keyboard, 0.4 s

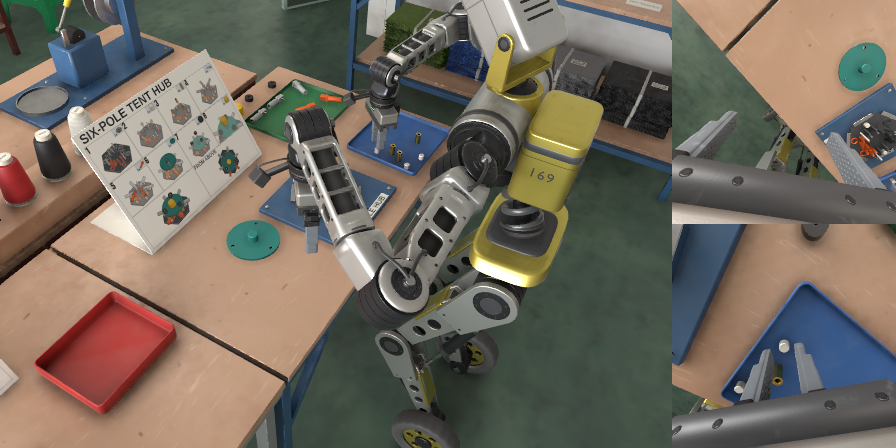R 148 954 1251, 0 100 0, -30 0 95, 26. L -22 757 745, 0 100 0, -14 0 99, 110. Base. Camera 997, 3 71 70, 100 -4 0

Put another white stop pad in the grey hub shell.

R> f18 e2
